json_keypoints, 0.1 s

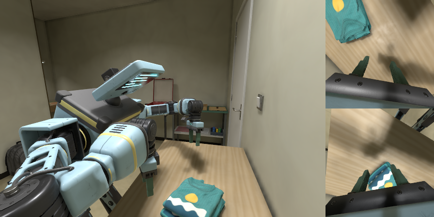R 354 -170 977, 1 5 -100, -60 80 3, 60. L 473 238 973, 1 -18 -98, -61 78 -15, 60. Base. Camera 553 -599 1346, -30 93 -20, 95 30 -2
{"right": {"points": [353.3, -176.0, 1097.1, 378.5, -202.4, 975.9, 330.4, -138.1, 978.5]}, "left": {"points": [471.0, 259.8, 1090.6, 448.6, 269.6, 966.6, 496.9, 207.4, 978.5]}, "base": [0.0, 0.0, 0.000]}

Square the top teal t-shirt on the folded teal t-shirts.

{"right": {"points": [339.2, -220.6, 1098.0, 367.1, -243.0, 976.6, 312.4, -184.2, 979.8]}, "left": {"points": [447.8, 271.2, 1092.9, 420.8, 282.6, 969.9, 475.5, 225.2, 978.4]}, "base": [0.0, 0.2, 0.000]}
